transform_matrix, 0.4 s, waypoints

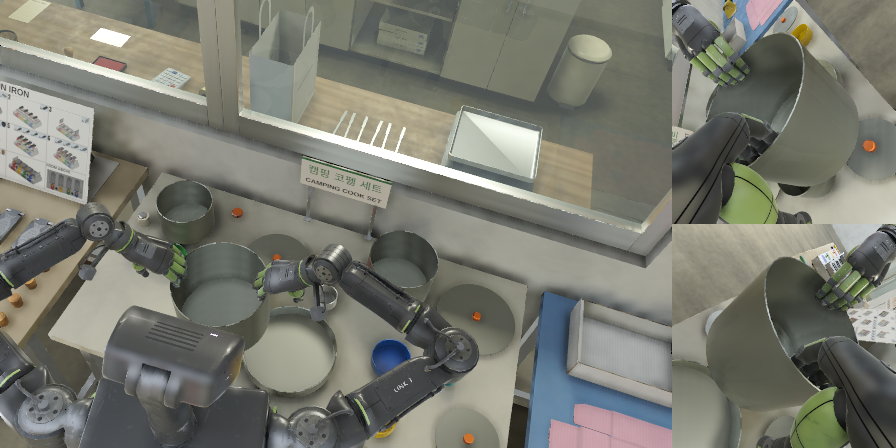R 414 -130 259, 19 0 -98, 1 100 1, 60, tips 14 9 124, 21 84 126, 4 84 125, -12 84 122, -28 87 109. L 439 151 259, 17 -2 -98, 17 99 0, 61, tips 15 -9 124, 21 -86 126, 4 -85 126, -13 -86 121, -28 -87 109. Base. Camera -286 -181 1441, 62 -4 -78, 5 -99 9
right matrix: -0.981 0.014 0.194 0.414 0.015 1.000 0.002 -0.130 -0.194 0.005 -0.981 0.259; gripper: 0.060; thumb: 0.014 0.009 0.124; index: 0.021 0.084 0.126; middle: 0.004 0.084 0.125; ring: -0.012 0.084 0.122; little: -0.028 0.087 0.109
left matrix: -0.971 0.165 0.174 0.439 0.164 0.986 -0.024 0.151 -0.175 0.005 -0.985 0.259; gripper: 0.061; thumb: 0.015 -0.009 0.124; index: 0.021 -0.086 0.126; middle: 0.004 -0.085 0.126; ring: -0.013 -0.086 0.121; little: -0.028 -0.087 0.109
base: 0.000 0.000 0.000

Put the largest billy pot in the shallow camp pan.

right matrix: -0.982 0.030 0.188 0.398 0.029 1.000 -0.006 -0.222 -0.188 0.000 -0.982 0.250; gripper: 0.045; thumb: 0.015 0.009 0.124; index: 0.022 0.075 0.125; middle: 0.005 0.079 0.125; ring: -0.012 0.079 0.121; little: -0.029 0.079 0.111
left matrix: -0.972 0.148 0.184 0.424 0.146 0.989 -0.021 0.073 -0.185 0.007 -0.983 0.250; gripper: 0.046; index: 0.021 -0.078 0.126; middle: 0.004 -0.081 0.125; ring: -0.012 -0.079 0.121; little: -0.028 -0.080 0.110
